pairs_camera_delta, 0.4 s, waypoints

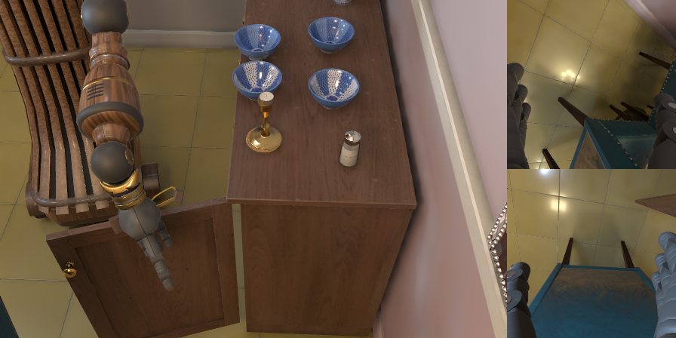R -703 59 1001, 1 65 76, 98 -14 11, 126, tips 0 -75 145, 23 74 147, 0 74 147, -23 74 147. L -182 186 1088, 32 85 41, 28 33 -90, 126, tips 0 76 145, 23 -74 147, 0 -74 146, -23 -74 147. Camera 1236, -1 -65 -76

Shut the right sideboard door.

R: position x=+0 y=+0 z=+0 | L: position x=-4 y=-22 z=+24 rotation rx=+4.1 ry=-0.1 rz=-1.8 thumb thumb_x=+0 thumb_y=+0 thumb_z=+0 index index_x=+0 index_y=+0 index_z=+0 middle middle_x=+0 middle_y=+0 middle_z=+0 ring ring_x=+0 ring_y=-1 ring_z=-1
